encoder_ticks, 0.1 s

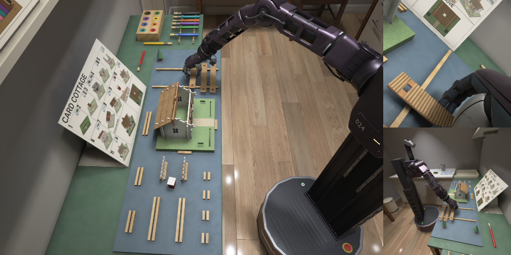R joints -57 117 -18 64 44 17 98, 409 -627 50, 0 1 -100, 91 -41 0, 22, tips 13 22 104, 20 56 105, 6 56 105, -9 35 47, -18 35 43. Torso joints 694. Base. Camera 709 240 877, -18 -58 -80, -93 36 -5
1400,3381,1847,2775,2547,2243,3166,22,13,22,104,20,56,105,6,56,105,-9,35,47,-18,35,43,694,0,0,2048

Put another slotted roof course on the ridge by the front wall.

1482,3400,1780,2814,2543,2239,3174,7,15,33,101,19,50,104,5,52,103,-9,36,47,-18,35,43,694,0,0,2048
